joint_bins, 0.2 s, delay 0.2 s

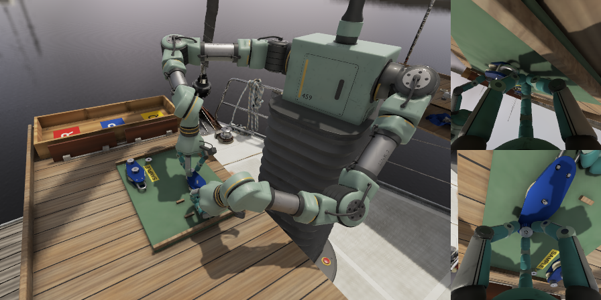R joints 94 49 -113 114 -120 84 -118, 440 -249 911, 0 0 -100, 93 -36 0, 25, tips 0 -20 146, 17 10 145, -19 10 146. L joints 45 3 -43 77 -142 93 75, 514 -133 891, -5 -70 -71, 54 58 -61, 0, tips 0 8 146, 6 -3 147, -7 -3 146. Torso joints 416. Base. Camera 870 279 1465, -62 -54 -57, -68 73 5

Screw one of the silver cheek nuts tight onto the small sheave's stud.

127 128 129 128 128 128 131 31 128 129 129 126 127 129 128 127 128 128 128 128 128 128 128 128 0 128 128 128 128 128 128 128 128 128 128 128 128 128
